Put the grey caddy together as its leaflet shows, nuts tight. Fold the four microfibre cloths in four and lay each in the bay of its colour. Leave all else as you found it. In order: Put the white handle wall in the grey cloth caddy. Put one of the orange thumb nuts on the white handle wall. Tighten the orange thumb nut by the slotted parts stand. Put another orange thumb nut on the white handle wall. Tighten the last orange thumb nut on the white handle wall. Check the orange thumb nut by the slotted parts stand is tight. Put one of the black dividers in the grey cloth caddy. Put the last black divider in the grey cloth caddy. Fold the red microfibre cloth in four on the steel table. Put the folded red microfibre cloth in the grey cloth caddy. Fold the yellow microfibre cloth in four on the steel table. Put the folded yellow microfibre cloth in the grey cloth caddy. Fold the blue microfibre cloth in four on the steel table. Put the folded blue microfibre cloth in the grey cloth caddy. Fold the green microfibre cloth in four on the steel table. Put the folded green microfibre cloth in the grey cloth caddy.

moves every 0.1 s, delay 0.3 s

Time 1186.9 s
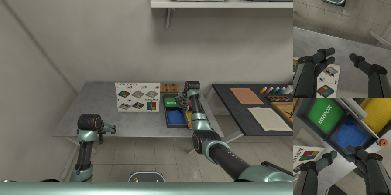C549 R567660369495599515570514430021t500480645i512518647m488518647e567616282 L437656311500598521402504482032t500525645i512476646m488476647e434633226 E500549

R499496498501492499500t500494501i500506500m500506500
R498493497502484497500
R497491497503480495500t500495500
R497491497503480495500
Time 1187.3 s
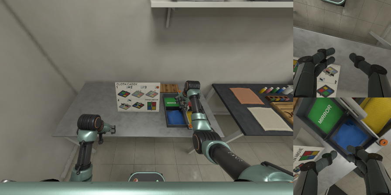C549 R566660369495599515572514432022t500480645i512519647m488519647e567616282 L437656310500598521402504482032t500525645i512476646m488476647e434633226 E500549

R497491497502480495500
R497492497502480495500
R497492497502480496500
R498492497502481496500
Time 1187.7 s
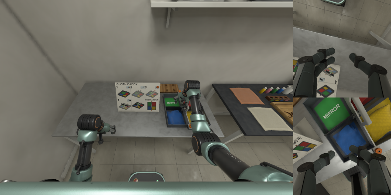C549 R565656368497598518589511456032t500475645i512524647m488524647e565617280 L437656310500598521402504482032t500525645i512476646m488476647e434633226 E500549

R498491497502480495500
R497492497502480495500
R497492497503480496500
R497492497503480496500
